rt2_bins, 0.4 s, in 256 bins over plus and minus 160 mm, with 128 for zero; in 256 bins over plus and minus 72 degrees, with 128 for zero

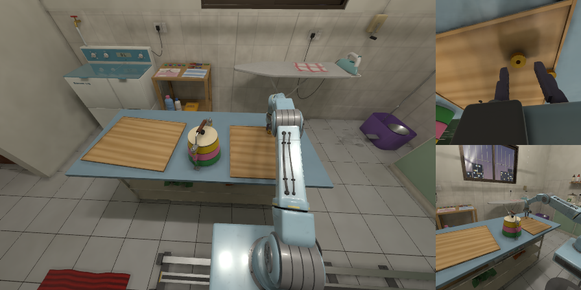R 747 -107 52, 0 0 -100, 1 -100 0, 40. Base. Camera 19 188 675, 67 3 -74, 4 -100 0

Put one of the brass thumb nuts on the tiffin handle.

0 128 128 117 128 129 128 113 128 128 128
